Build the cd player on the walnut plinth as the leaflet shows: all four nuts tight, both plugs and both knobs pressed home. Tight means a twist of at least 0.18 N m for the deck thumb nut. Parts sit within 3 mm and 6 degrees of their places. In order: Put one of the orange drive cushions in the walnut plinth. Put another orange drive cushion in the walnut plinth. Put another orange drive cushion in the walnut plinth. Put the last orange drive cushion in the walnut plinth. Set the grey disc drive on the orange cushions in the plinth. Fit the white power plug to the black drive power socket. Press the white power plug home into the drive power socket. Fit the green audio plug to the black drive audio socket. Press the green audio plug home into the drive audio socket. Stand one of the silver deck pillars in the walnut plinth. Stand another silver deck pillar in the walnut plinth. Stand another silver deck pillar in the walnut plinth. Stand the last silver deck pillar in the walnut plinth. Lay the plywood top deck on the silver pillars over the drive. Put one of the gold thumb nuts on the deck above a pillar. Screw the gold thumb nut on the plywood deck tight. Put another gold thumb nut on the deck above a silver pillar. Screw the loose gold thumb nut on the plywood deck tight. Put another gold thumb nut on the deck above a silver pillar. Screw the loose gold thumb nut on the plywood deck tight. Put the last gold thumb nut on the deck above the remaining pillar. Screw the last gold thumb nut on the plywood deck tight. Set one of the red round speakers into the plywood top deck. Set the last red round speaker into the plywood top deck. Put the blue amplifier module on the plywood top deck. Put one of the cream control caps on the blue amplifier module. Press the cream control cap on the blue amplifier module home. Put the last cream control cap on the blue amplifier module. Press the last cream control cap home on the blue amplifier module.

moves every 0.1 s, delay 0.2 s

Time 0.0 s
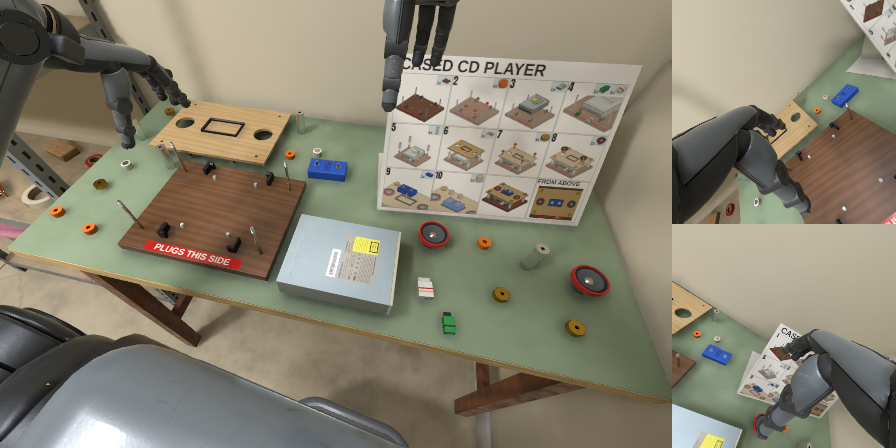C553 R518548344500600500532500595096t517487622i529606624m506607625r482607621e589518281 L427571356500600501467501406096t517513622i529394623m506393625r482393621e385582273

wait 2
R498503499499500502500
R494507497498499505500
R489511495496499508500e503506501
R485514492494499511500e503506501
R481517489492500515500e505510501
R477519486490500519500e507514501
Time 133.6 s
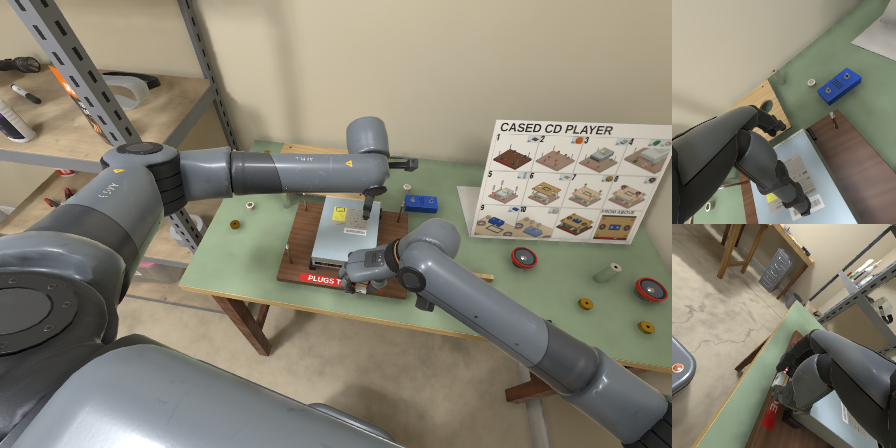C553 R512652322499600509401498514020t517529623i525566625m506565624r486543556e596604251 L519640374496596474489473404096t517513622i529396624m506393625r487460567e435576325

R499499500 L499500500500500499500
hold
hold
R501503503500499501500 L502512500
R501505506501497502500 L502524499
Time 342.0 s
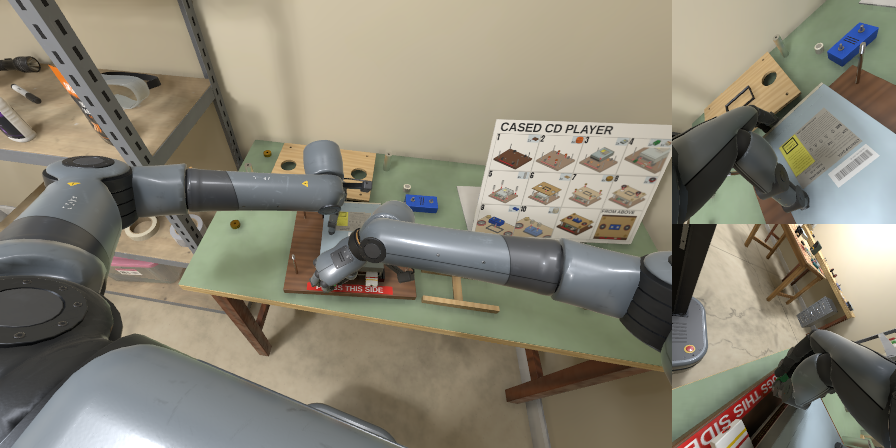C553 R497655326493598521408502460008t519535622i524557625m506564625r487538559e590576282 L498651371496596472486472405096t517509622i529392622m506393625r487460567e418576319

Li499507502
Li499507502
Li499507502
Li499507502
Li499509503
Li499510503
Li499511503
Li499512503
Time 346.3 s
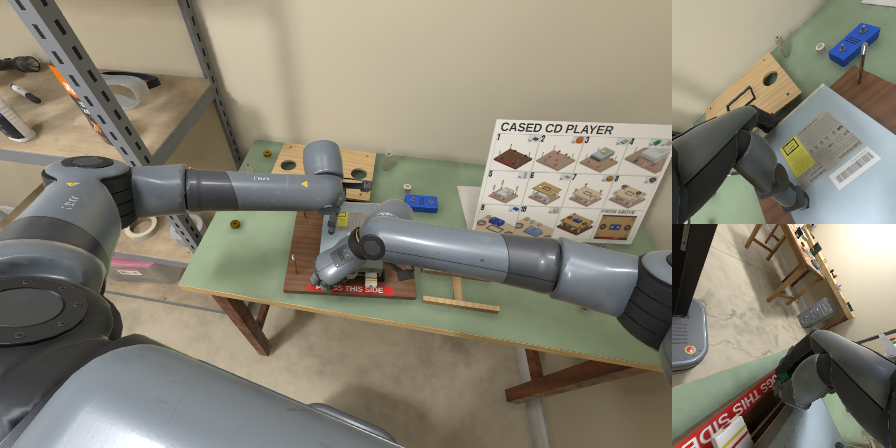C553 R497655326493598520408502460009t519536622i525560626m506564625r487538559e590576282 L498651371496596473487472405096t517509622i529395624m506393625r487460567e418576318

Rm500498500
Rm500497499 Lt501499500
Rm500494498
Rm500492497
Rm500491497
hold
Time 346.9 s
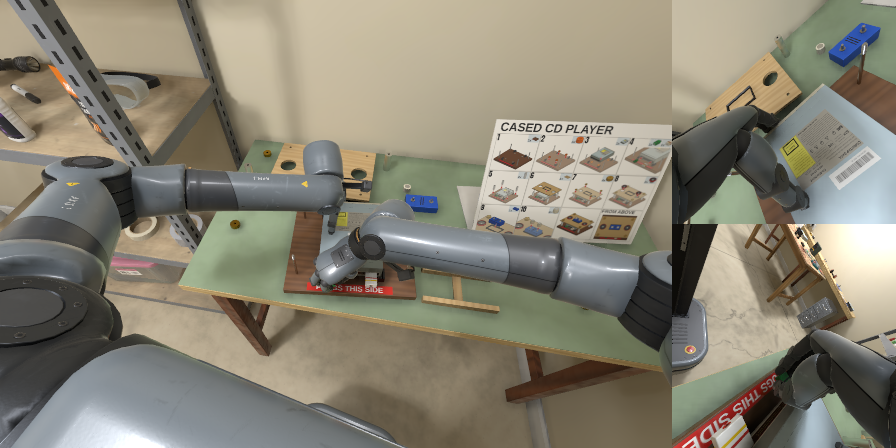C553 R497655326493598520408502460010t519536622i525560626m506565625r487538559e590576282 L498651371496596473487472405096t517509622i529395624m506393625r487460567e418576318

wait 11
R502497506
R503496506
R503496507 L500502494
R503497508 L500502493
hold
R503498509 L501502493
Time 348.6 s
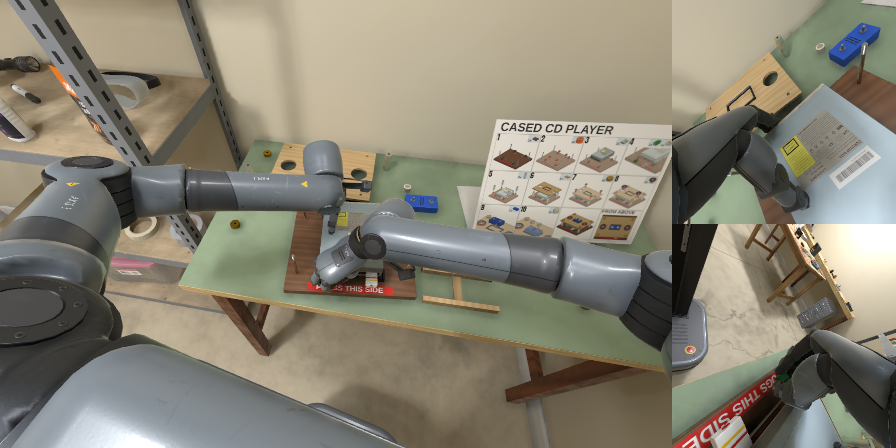C553 R497654326493598520408502460009t519536622i525560626m506564625r487538559e590576282 L498651371496596473487472405096t518509622i529395624m506393625r487460567e418576318

hold
R503498510 L501502492
hold
hold
L500503493
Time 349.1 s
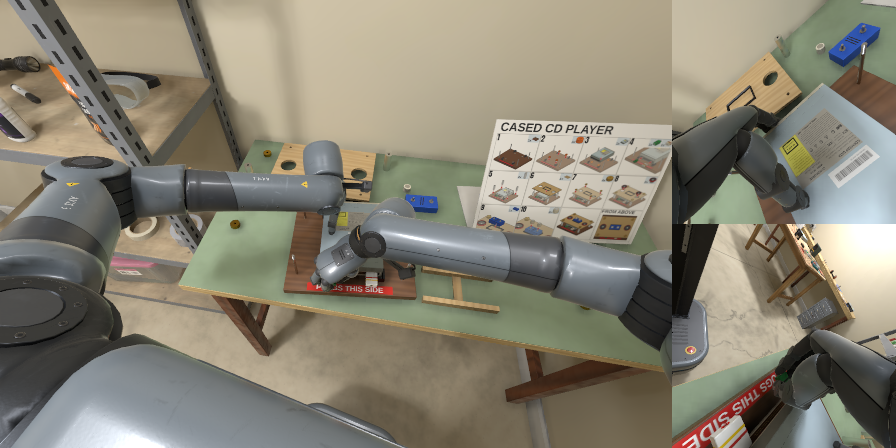C553 R497654327493598520409502459010t519536622i525561626m506564625r487538559e590576282 L498651370496596473487472405096t518508622i529393623m506393625r487460567e418576318

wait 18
Lt500500501
hold
hold
Lt500499500
hold
hold
R502498508e500495502 L500503494
R502499505 L500503495
R501500503 L501503497
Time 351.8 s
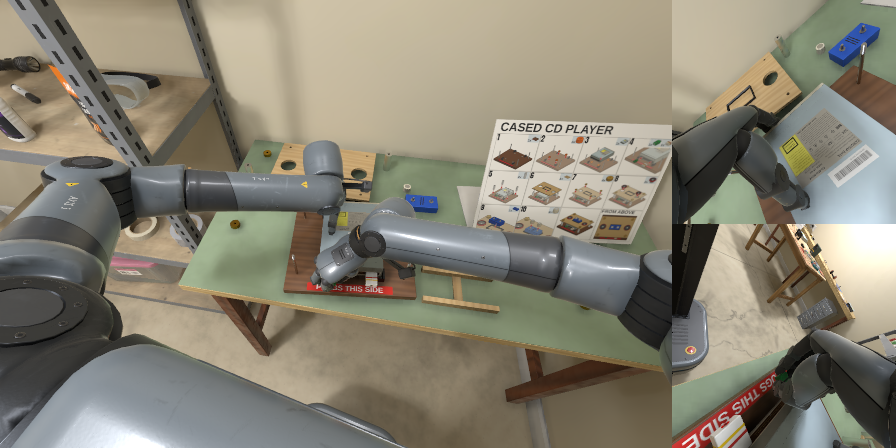C553 R497654327493598520409502459010t519536622i525561626m506564625r487538559e590576282 L498651370496596473487472405096t518509622i529393623m506393625r487460567e418576318

R500501500 L501502498
R500501499 L500502498
R500501498 L500502498t499498500
R500501497m500500499 L500502498
R500501497m500502499 L500502498
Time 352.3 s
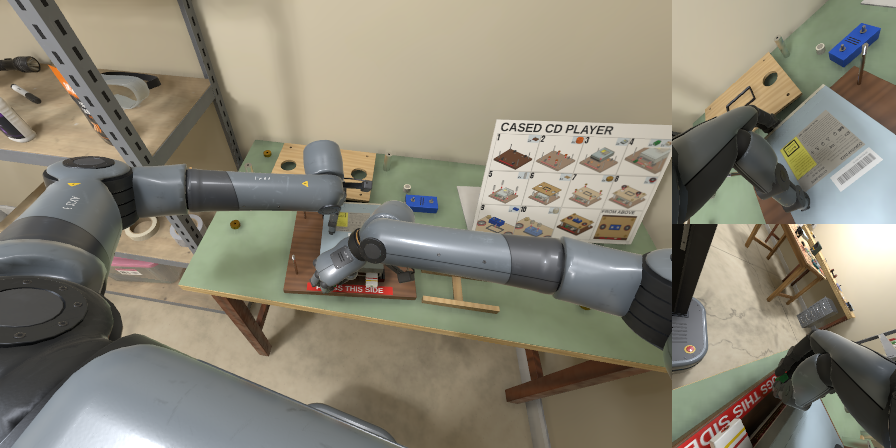C553 R497655326493598521408502460009t518535622i524558625m506562625r487538559e590575282 L498652371496596473487472405096t518510622i529398624m506393625r487460567e418577318

Ri500496498 Lt500498501
Rm500501499
Rm500499500 L499501497
Ri500498499m500497500
Lt500498500
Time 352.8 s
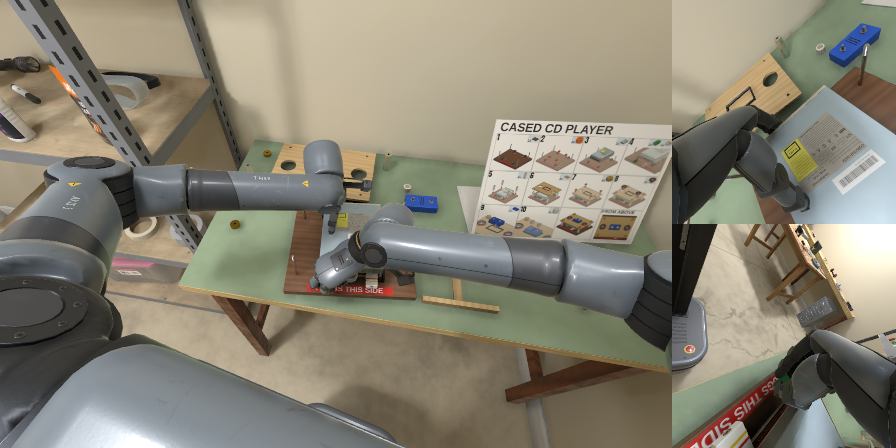C553 R497655325493597521408502461008t519536622i524555624m506565624r487538559e591575282 L498652371496596473487472405096t517510622i528400625m506393625r487460567e418577318

Li499508501
hold
hold
Lt500498501
Li499508502
hold
Lt500498500i499508502
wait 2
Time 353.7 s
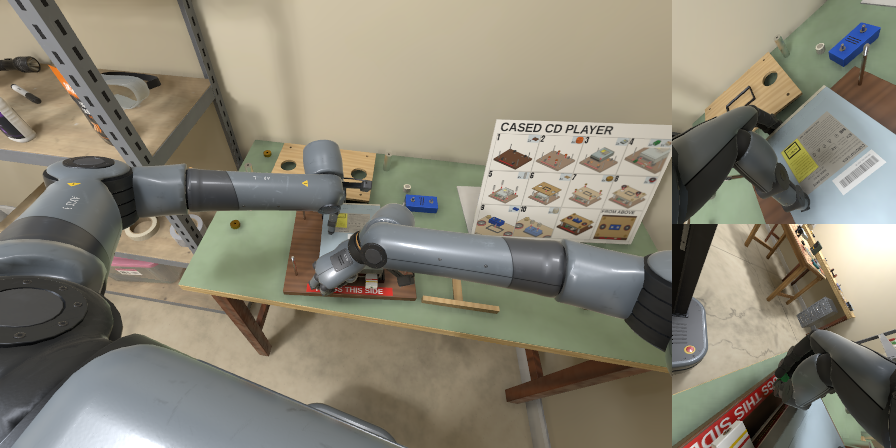C553 R497655325493597521408502460007t519536622i524556624m506565625r487538559e591575282 L498652371496596472487472405096t517510622i528401625m506393625r487460567e418577318

Lt500498501
Lt500498501
hold
L501502498t500498500
Li499507501
hold
Lt501498501
Lt501498501
hold
L500501498
Lt501498500
hold
Li499508502
hold
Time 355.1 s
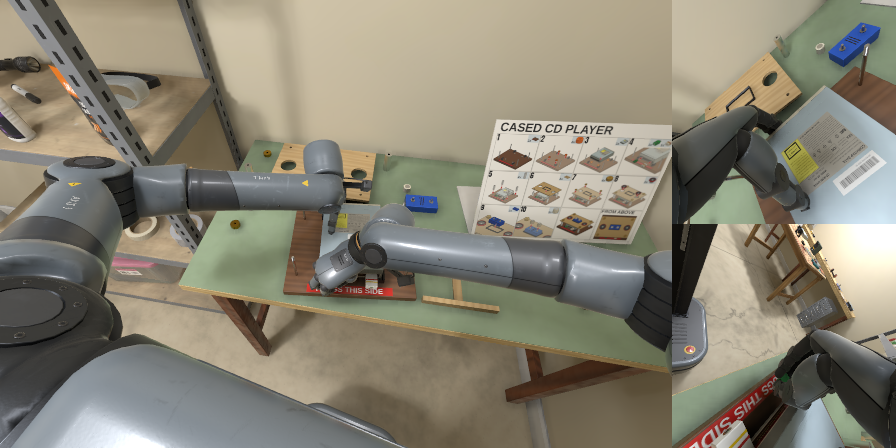C553 R497655325493597521408502460007t519536622i524556624m506565625r487538559e591575282 L498652371496596472487472405096t517510622i528401625m506393625r487460567e418577319

hold
hold
hold
Li499507501
hold
Li499506501
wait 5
Li499507502
hold
hold
Li499507501
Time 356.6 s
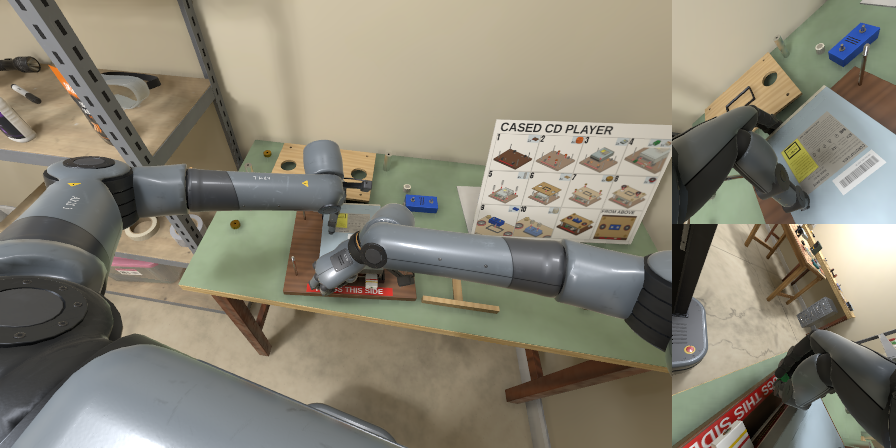C553 R497655325493597521408502460007t519536622i524556624m506565625r487538559e591575282 L498652371496596472486472405096t518509622i528401625m506393625r487460567e418577319

hold
Li499505501
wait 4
Li500505501
hold
Lt500499501i500504501
hold
hold
Lt500499500
hold
hold
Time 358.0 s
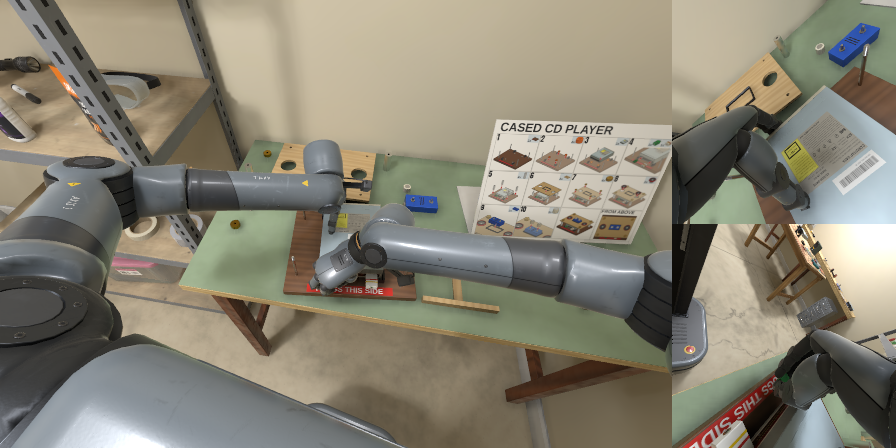C553 R497655325493597521408502461007t519536622i524556624m506565625r487538559e591575282 L498651371496596472486472405096t518509622i528400625m506393625r487460567e418577319

Li500503500
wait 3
Li500504501
Li499505502
Li499506502
Li499507502
hold
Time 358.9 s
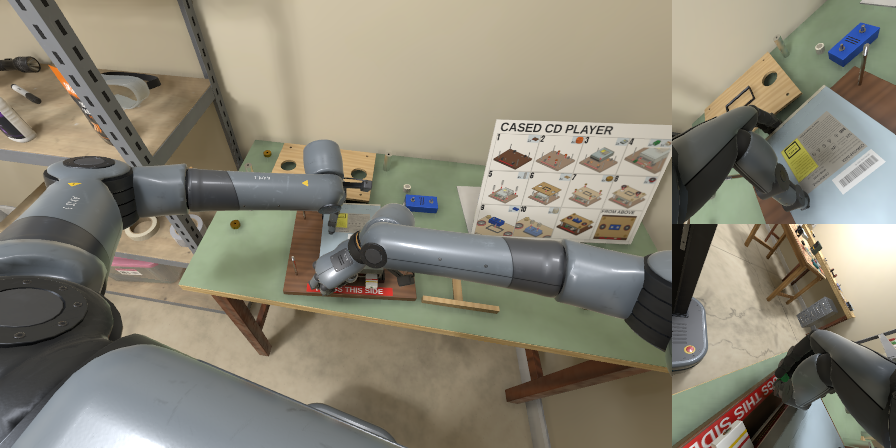C553 R497655325493597521408502461007t519536622i524556624m506565625r487538559e591575282 L498652371496596472486472405096t517509622i528400625m506393625r487460567e418577319

hold
Li499506501
Li499505501
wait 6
Li500504501
hold
R500500501
R500500500 L500502499
R500500499 L500502500
R500500498
hold
R499501499498499500500 L500501500
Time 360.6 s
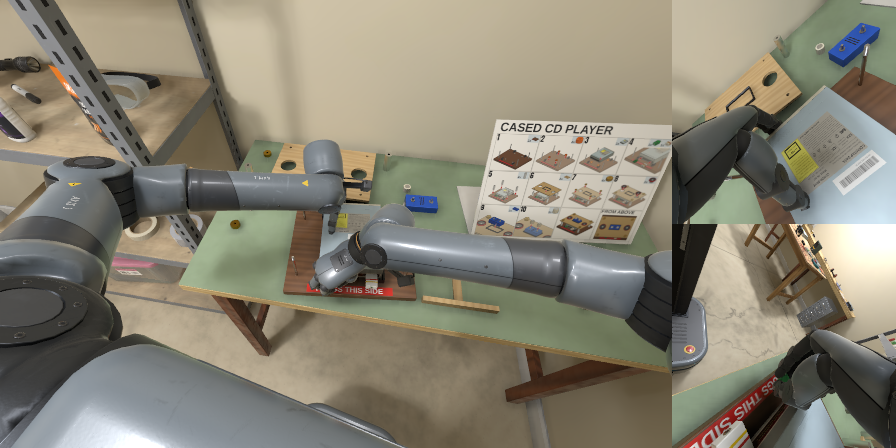C553 R497655324493597522408503461007t519536622i524555624m506564625r487538559e591575282 L498652371496596472486472405096t517509622i528401625m506393625r487460567e418577319

Rm500497500 Li500503500
R499501500499499500500m500496499
Rm500495499 Li500502500
Rm500494498
Rm500494498 Li500503501
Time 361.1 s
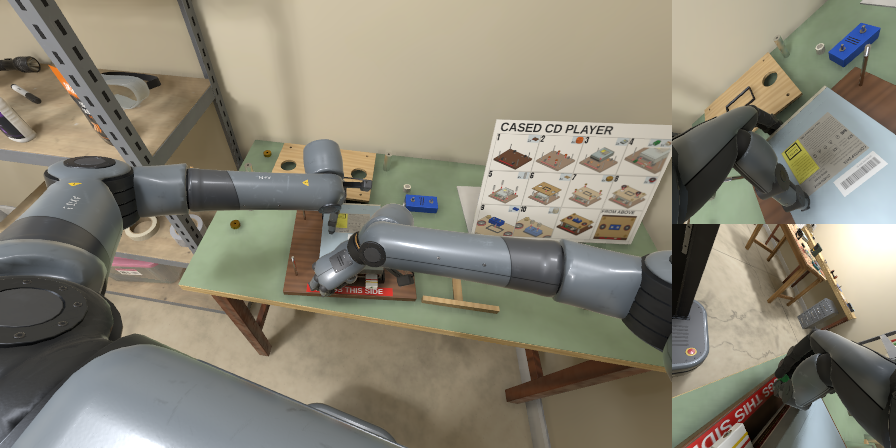C553 R496655324493598520409502459007t519536622i524555623m506564625r487538559e590576282 L498652371496596472486472405096t518510622i528402625m506393625r487460567e419577319

hold
hold
Li500504501
hold
hold
Lt499498500
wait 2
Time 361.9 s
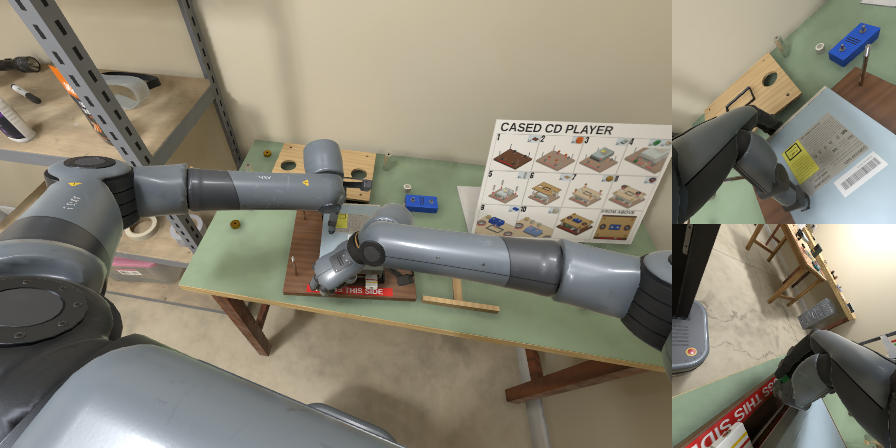C553 R496655324493598520409502459007t519535622i524554623m506562625r487538559e590576282 L498652372496596472486472405095t517509622i528403626m506393625r487460567e419577319

hold
Lt500498501i500502500
hold
hold
Lt500498500
Li500502501
Li500503501
Lt501498501
hold
Li500502500
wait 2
Lt500498500
hold
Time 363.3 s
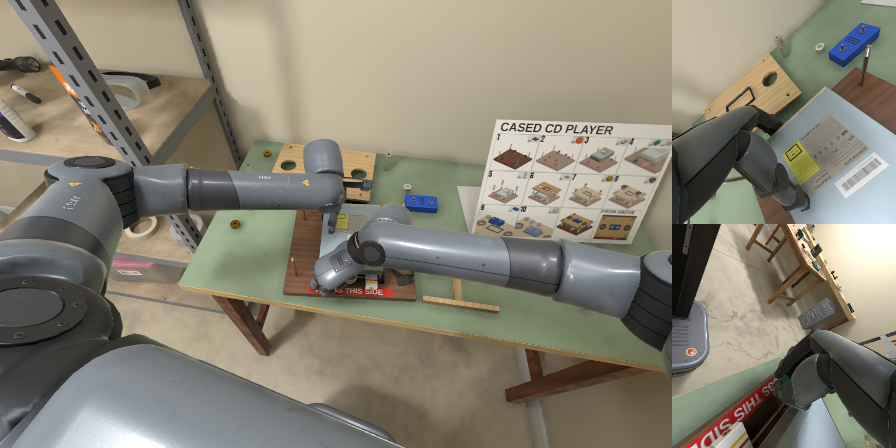C553 R496655324493598520409502459007t519535622i524554623m506562625r487538559e590576282 L498652372496596472486472405095t517510622i528403625m506393625r487460567e419577319

Li500502501
Li500503501
hold
L500492501
L499481503501501500500i500502500
L495467503503504499500t500502500e487481500
L490457500506507498500t500504500i500498500e477473496
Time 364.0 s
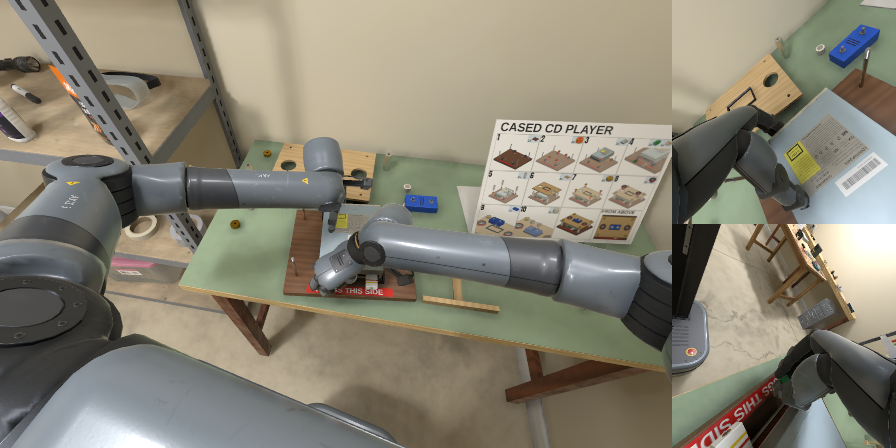C553 R496655324493598520409502459007t519535622i524554623m506562625r487538559e590576282 L498649372496596472486472405093t517508622i528403626m506393625r487460567e418576319

L488456497509510497500t500504500i501491498
L488463495510511496500t500503500i501490498
R499500500 L491475495511512496500
L494486496512513496500
R501500500 L497493495512513496500
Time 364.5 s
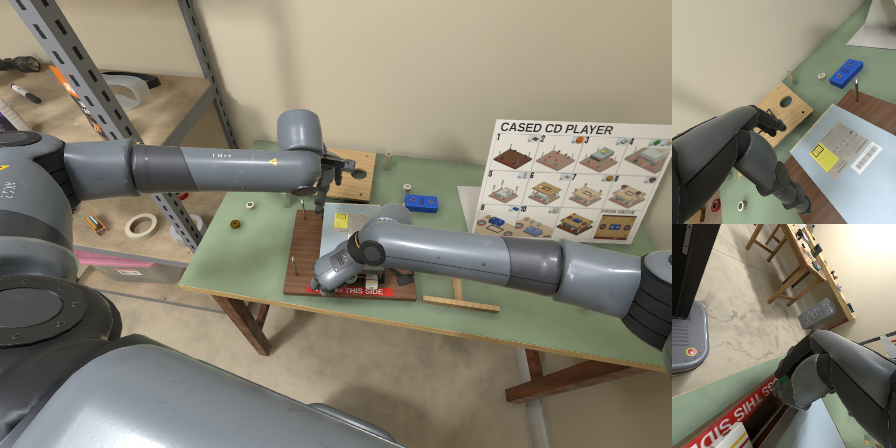C553 R496655324493598520409502459007t519535622i524554623m506562625r487538559e590576282 L493629371497599488470487405096t517513622i529396624m506393625r487460567e407565315

L497496495511513495500i500499500
L497499494511513495500
L497500494512513496500
L498501495512512496500
R500500500 L498502495512512495500
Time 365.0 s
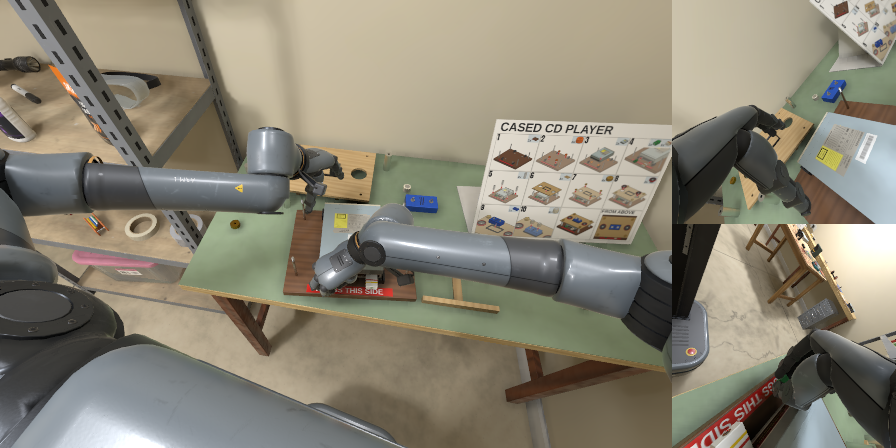C553 R496655324493598520409502459007t519535622i524554623m506562625r487538559e590575282 L491626369505599510447511416096t517513622i529394624m506393625r487460567e397561307

L498504495512513495500
L497504495512513496500
L497505495511513496500
L498506495511513496500
L499508495512513495500
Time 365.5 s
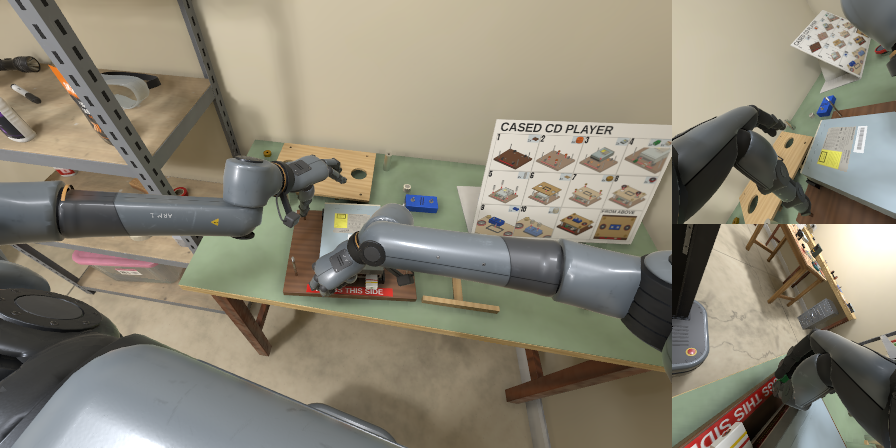C553 R496655324493598520409502459007t519535622i524554623m506562625r487538559e590576282 L491627367517594530431533436096t517513622i529395624m506393625r487460567e391563298

L499509495512513495500
L497513495512512496500
L496517496512512496500
R500500500 L496524498510511496500
L498528499508509497500
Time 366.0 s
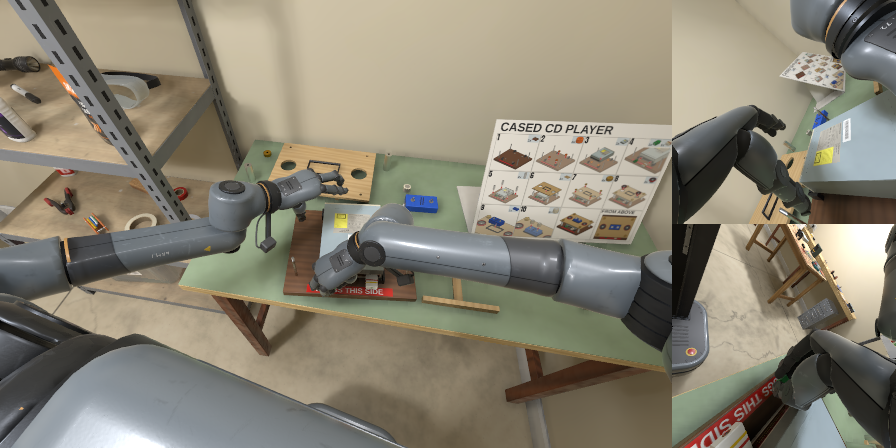C553 R496655324493598520409502459007t519535622i524554623m506562625r487538559e590576282 L490632364532584544421549463096t517513622i529395624m506393625r487460567e388580284

L500520499505505498500
L501508499502502499500
hold
L501500500
hold
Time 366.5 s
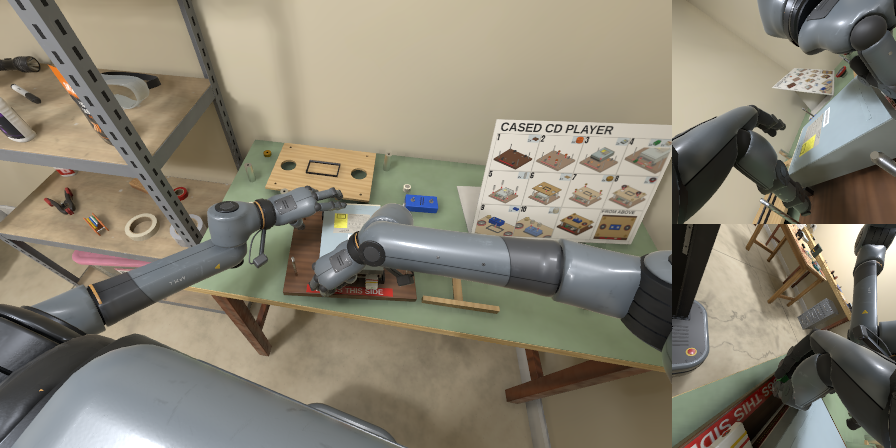C553 R496655324493598520409502459007t519535622i524554623m506562625r487538559e590576282 L489641364541578548420556478096t517513622i529395624m506393625r487460567e395598272

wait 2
R500500499
hold
R500499500
hold
R500499501
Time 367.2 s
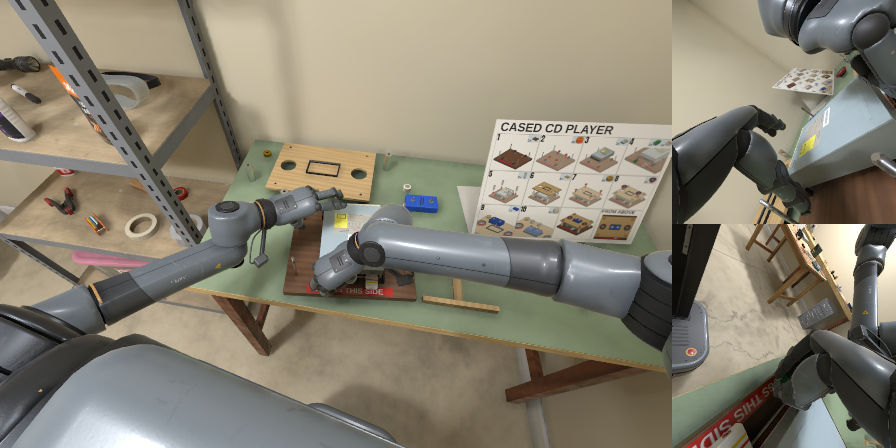C553 R496655324493598520409502459007t519535622i524554623m506562625r487538559e590576282 L490641364541578548420556478096t517513622i529395624m506393625r487460567e395598273

R500500502
R500500503
hold
hold
hold
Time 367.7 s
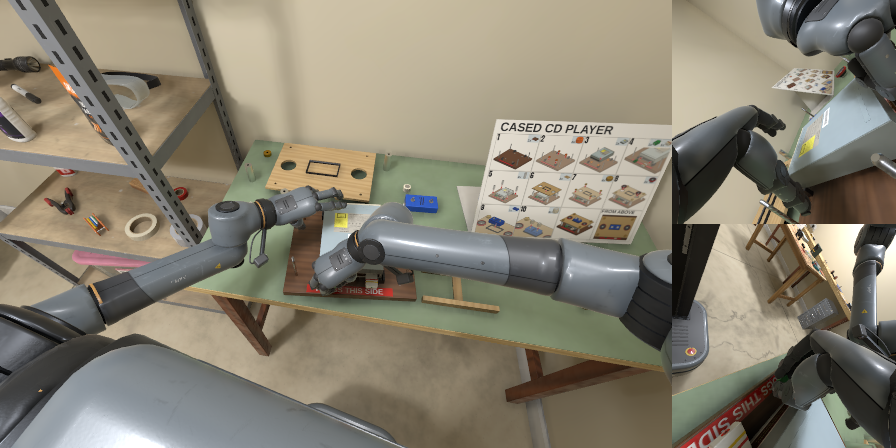C553 R496655325493598520409502459007t519535622i524554623m506562625r487538559e590576282 L490641364541578548420556478096t517513622i529395624m506393625r487460567e395598273

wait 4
R500500499
R500500498
R500500498
R499500498
R499500499
R499500500
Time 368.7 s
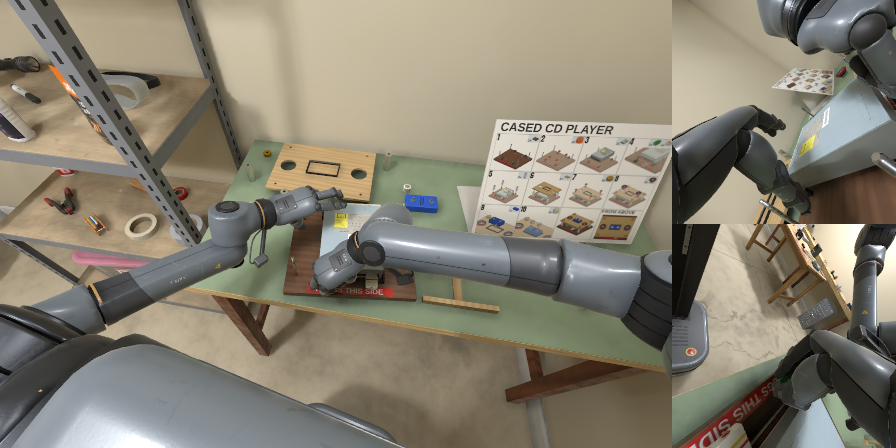C553 R496655324493598520409502459007t519535622i524554623m506562625r487538559e590576282 L490641364541578548420556478096t517513622i529395624m506393625r487460567e395598273

R500500502
hold
R500500502
R500499503
hold
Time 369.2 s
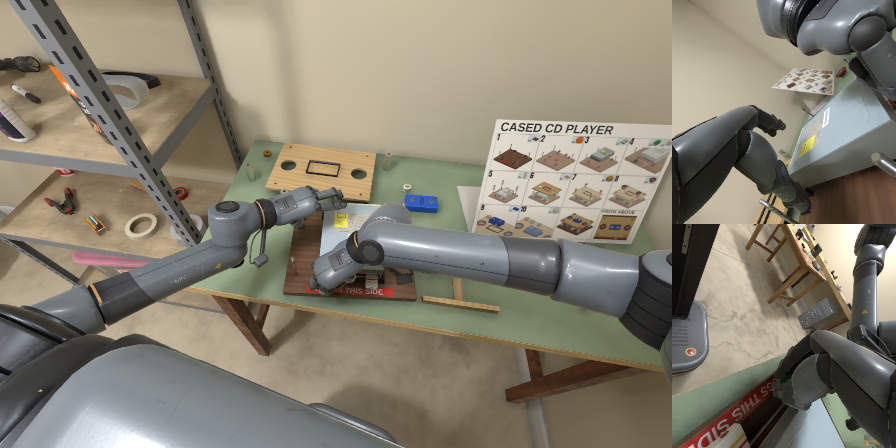C553 R496655324493598520409502459007t519535622i524554623m506562625r487538559e590576282 L490641364541578548420556478096t517513622i529395624m506393625r487460567e395598273

hold
hold
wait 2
R500500499
R500500498
hold
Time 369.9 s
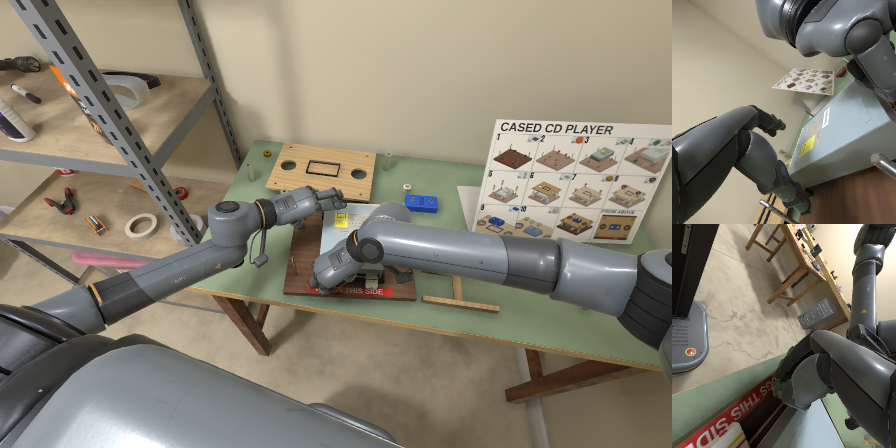C553 R496655325493598519409502459007t519535622i524554623m506562625r487538559e590576282 L490641364541578548420556478096t517513622i529395624m506393625r487460567e395598273

hold
hold
R500500500
hold
R500500502
R500500503
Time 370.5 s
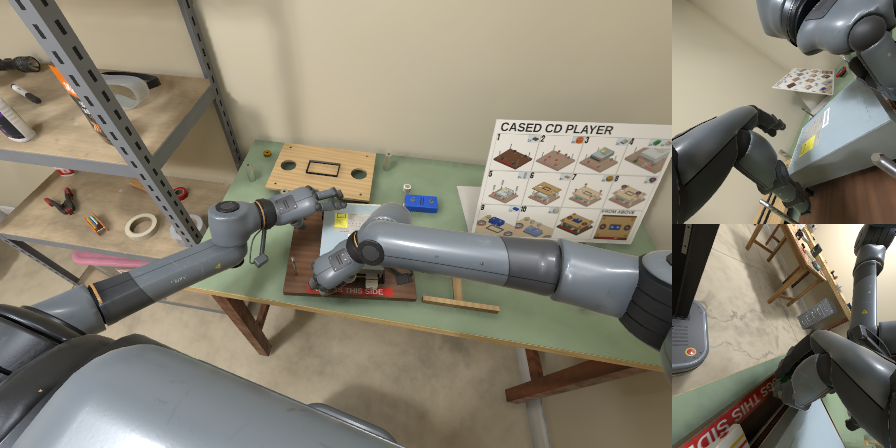C553 R496655324493598520409502459007t519535622i524554623m506562625r487538559e590576282 L490641364541578548420556478096t517513622i529395624m506393625r487460567e395598273

R500500503
hold
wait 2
Rm500501500
Rm500502499
Rm500502499
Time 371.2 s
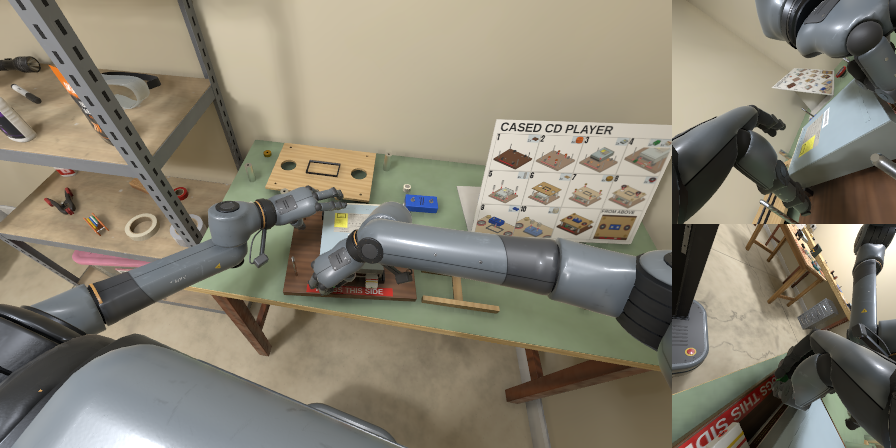C553 R496655325493598519409502459007t519535622i524554623m506562625r487538559e589576282 L490641364541578548420556478096t517513622i529395624m506393625r487460567e395598273

hold
Rm500499499
Rt499502499i500497499m500497499 L500498501
L501491504495495502500
L503485506490490504500
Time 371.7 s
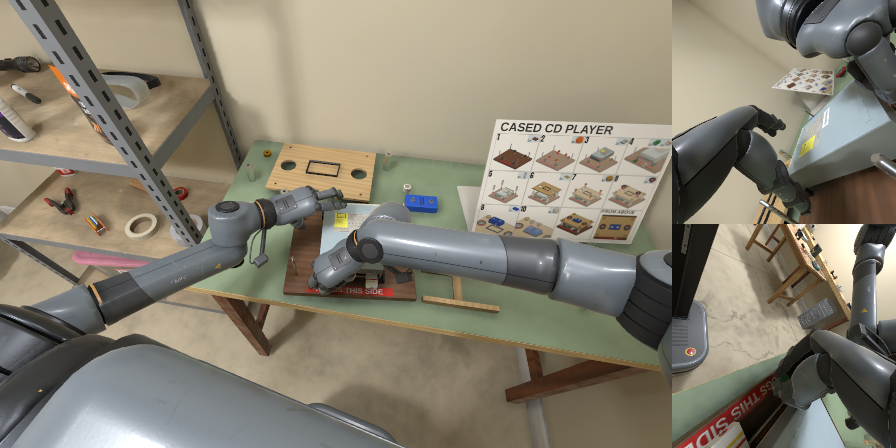C553 R496655325493598519409502459008t519536622i524555623m506565624r487538559e589576282 L490641364541578548420556478096t517513622i529395624m506393625r487460567e395598273

R501499502 L504484507489488504500
L504488506489487504500
R501499501500500500500 L504490506488487504500
L504492506488487504500e504454537
L503494506488487504500
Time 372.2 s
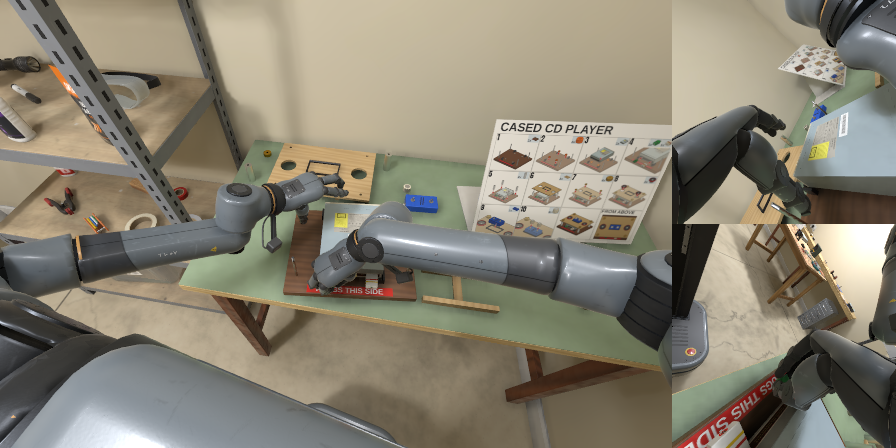C553 R496655325493598519409502459007t519535621i524555623m506564624r487538559e590576282 L491635367527588540424545453096t517513622i529395624m506393625r487460567e390581287

L502495506488487504500
L503497505488488505500
L504497504488488505500
L505497504488488504500
L505498505488487504500
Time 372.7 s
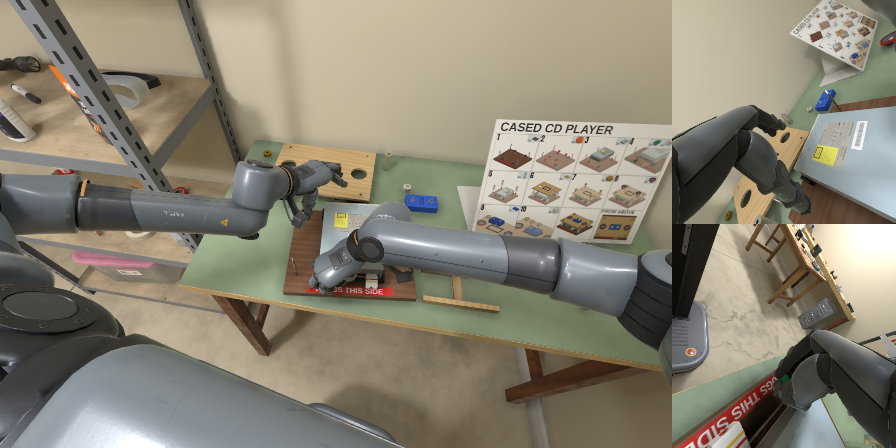C553 R496655325493598519409502459007t519535621i524555623m506564624r487538559e590576282 L492632370512596523436526428096t517513622i529395624m506393625r487460567e394563302

L505499505488487505500
L505500505488488505500
L505500505489488504500
L504501505489487504500
L505503505488487504500
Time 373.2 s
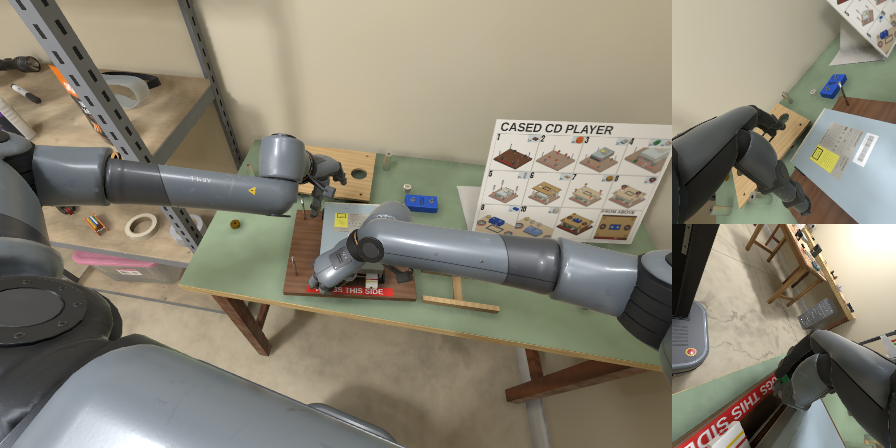C553 R496655325493598519409502459007t519535621i524555623m506564624r487538559e590576282 L494632371502600502454503411096t517513622i529395624m506393625r487460567e401560311

L505506504488487504500e520501515
R501500502 L506513503489488504500
L507521502489488504500
L507529500491490504500
L505533498494494503500
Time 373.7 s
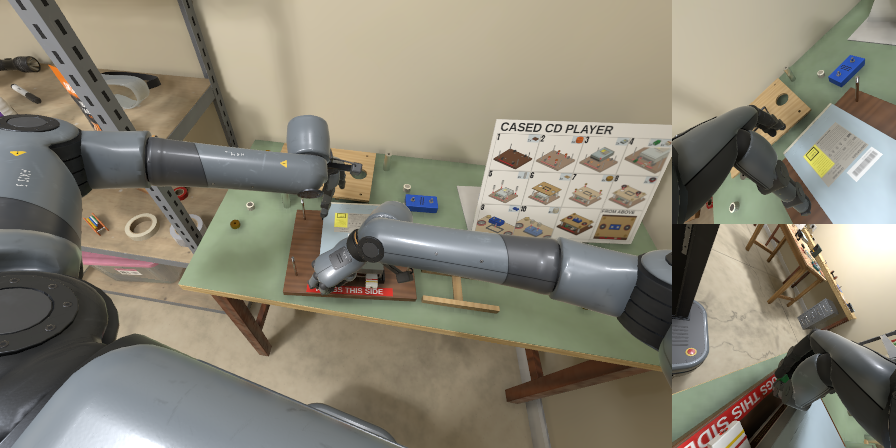C553 R496655325493598519409502459007t519535621i524555623m506564624r487538559e590576282 L496636373497598480477480405096t517513622i529395624m506393625r487460567e411562319

L502530497497497501500
L501522497
R499500501 L499514497
L499507497
L500503498
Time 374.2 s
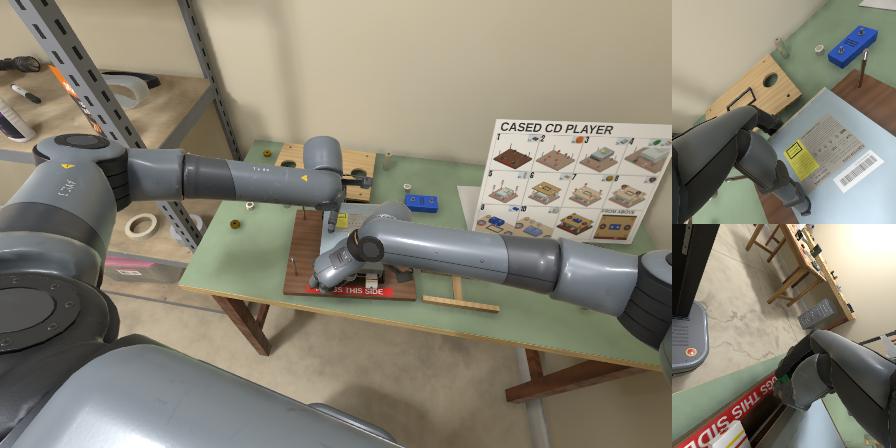C553 R496655325493598519409502459007t519535621i524555623m506564624r487538559e590576282 L498651371496596472486472405096t517513622i529395624m506393625r487460567e419571321

R501500501
hold
hold
L500501498
R500499502 L500501497
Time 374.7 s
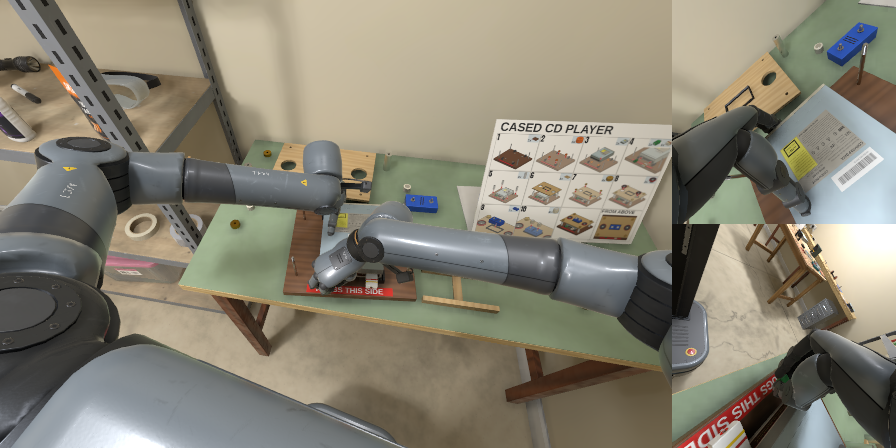C553 R496655325493598519409502459007t519535621i524555623m506564624r487538559e590576282 L498652371496596472486472405096t517513622i529394623m506393625r487460567e418571321

R501499503 L500501496
R501499504 Lt500499500
R501499504 L501501496
R501499505m500498501 L501501496
R501499506m500497501 L500501496i500503501
